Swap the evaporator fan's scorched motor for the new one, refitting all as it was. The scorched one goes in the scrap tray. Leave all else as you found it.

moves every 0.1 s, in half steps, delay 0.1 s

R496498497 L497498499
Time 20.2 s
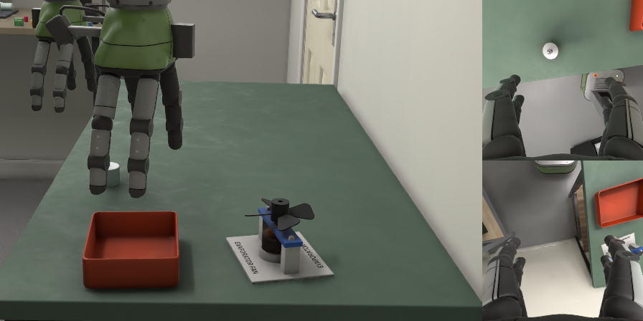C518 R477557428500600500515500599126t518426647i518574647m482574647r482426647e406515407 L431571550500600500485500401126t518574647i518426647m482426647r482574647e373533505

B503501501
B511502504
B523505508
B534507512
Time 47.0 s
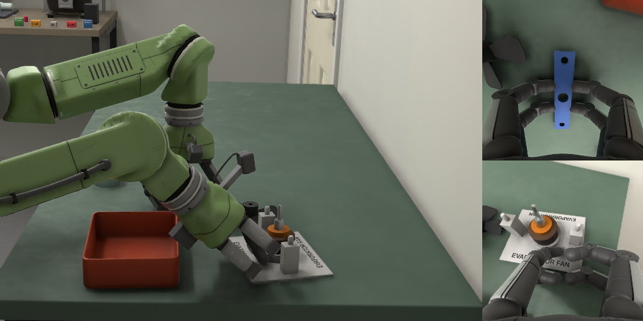C518 R512608477564570531544500410001t500494646i518511608m482511608r482489608e408567414 L481613529501600499403500474018t518518629i518484629m482483629r482518629e410559501

L497500499t501501500i500499500m500500501r500500501
Lt500502500i500499500m500499500r500501500
L499500498t500502500i500499500m500499500r500501500
Lt500502500i500498500m500498500r500502500
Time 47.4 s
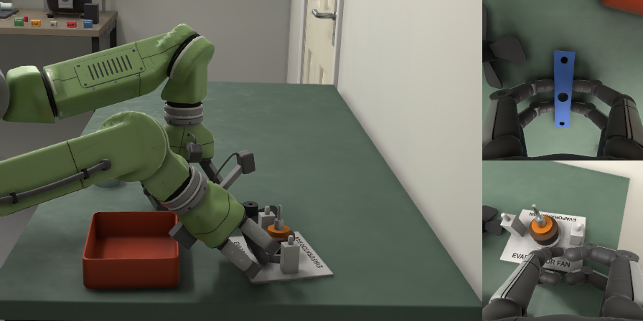C518 R511608477564570531544500410001t500495646i518511608m482511608r482489608e408567414 L481613529501600499403500474023t519520629i518481630m482481630r482519630e410559501

Lt500507500i500492500m500492500r500507500
L499498498t500506501i500490500m500491500r500509500
R497508499t498496501 L499490498t499504501i500493500m500491500r500509500
R499504498 L500472500m500496501r500504501
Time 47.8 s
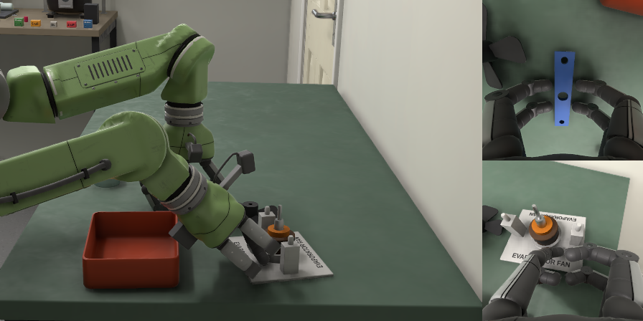C518 R511608477564570531544500410001t500495645i518511608m482511608r482489608e408567414 L481613529500600499403500474036t519526630i518474630m482474630r482526630e410559501

R499500498 L502448499i500500501m500500501r500500501
R497496499 L501422497r500498501
R492490497t498496501 L511414486500510500500t500493500i500505500m500504500r500496500
R480478496502500499500 L532422465500530500500t500495501m500505500r500495500
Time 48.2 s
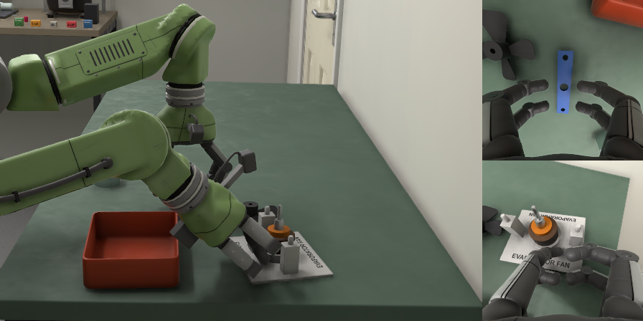C518 R512608477563571531544500410003t500492647i518511608m482511608r482489608e408567414 L482601529501600499403501475038t518527630i518473631m482473631r482527631e411553502

R471466496505500491500t500504500 L553444444501548502500i500505500m500505500r500495500
R468462498511500477500t500508500 L565472431501560502500t500499500i500505500m500505500r500495500
R467460500518500463500 L571490426500564500500m500504500r500496500
R467458505522500454500t501505499 L572498423499566498500t500498500
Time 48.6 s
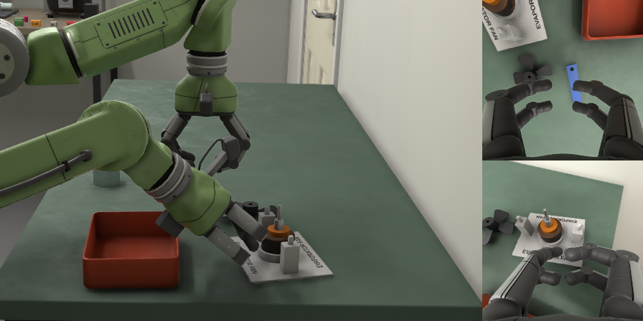C518 R506601477570562534544500410000t500496647i518511608m482511608r482489608e399571409 L493592518499600500400499510026t518521631i518479631m482478631r482522631e422545499

R469458508522498454500t501503499 L574498423499568498500t500501499i500503499m500503499r500497499e558470477
R471462509521498457500 L572500423501568497500t500496498i500509496m500509496r500491496
R478470506518498467500 L573500425501564497500t500501500i500501500m500501500r500499500
R487486504509498482500 L568500430499562498500t500499501i500498501m500498501r500502501
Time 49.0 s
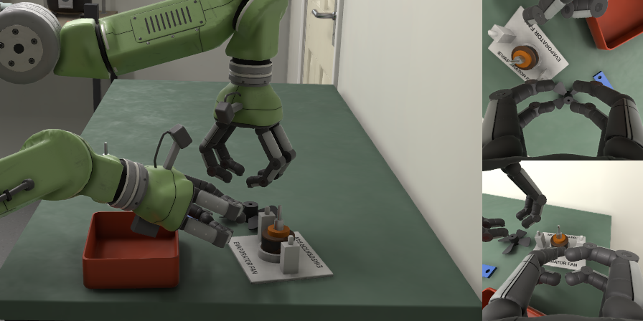C518 R501592479585531542545500410000t500500646i518511608m482511608r482489608e388577402 L511592500499600500419499559018t518519629i518485628m482485629r482515628e435539494

L557498439499554498500i500495502
R500498500501500497500 L543500455499540498500
R499498498 L525500473499524498500
L509498487
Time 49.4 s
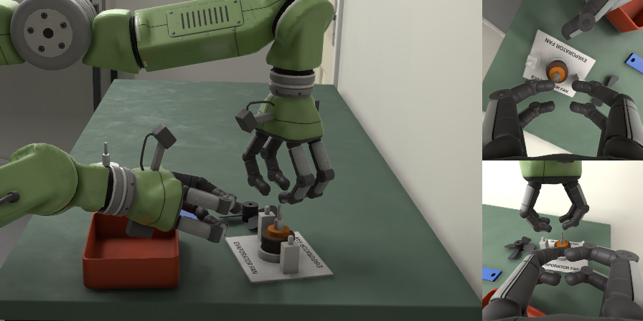C518 R501591479586528543545500411000t500500646i518511608m482511608r482489608e388578402 L521592491499600500441499581023t518520631i518481630m482481630r482519630e444534490

hold
hold
hold
hold
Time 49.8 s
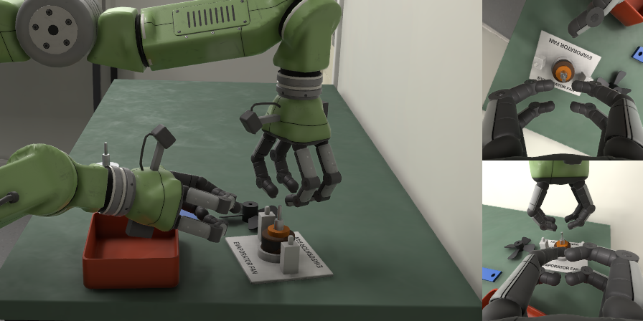C518 R500591479586528543545500411000t500500646i518511608m482511608r482489608e388578402 L521592490499600500441500581023t518520631i518481630m482481630r482520630e444534490

hold
R497500499 L496498500
R497500499 L494498501
hold
hold
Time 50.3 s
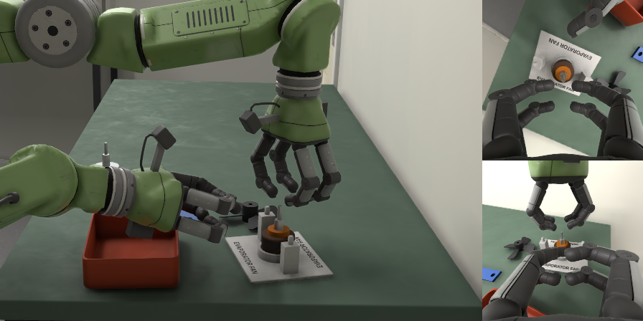C518 R500591479586528543545500411000t500500646i518511608m482511608r482489608e388578402 L521592490499600500441500581023t518520631i518481630m482481630r482520630e444534490

hold
Rt500497501i500500503m500501503r500499503
Rt504481506i500508519m500508519r500492519
Rt510457507i500530536m500531536r500469536
Rt515439501i500554534m500553534r500447534
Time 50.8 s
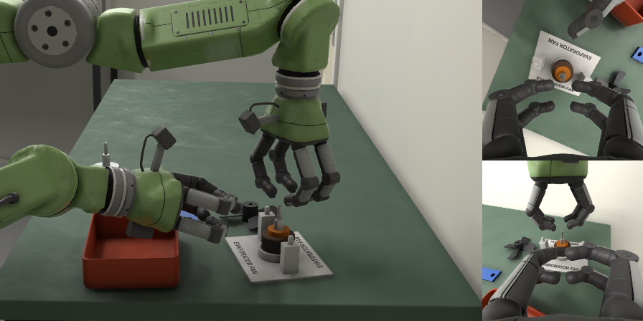C518 R501591479586528543545500411010t503489650i518515620m482515620r482485620e388578402 L521592490499600500441500581023t518520631i518481630m482481630r482520630e444534490

Rt513447495i500550519m500550519r500450519
Rt508467493
Rt504486495i500516498m500516498r500484498
Rt502495498m500508499
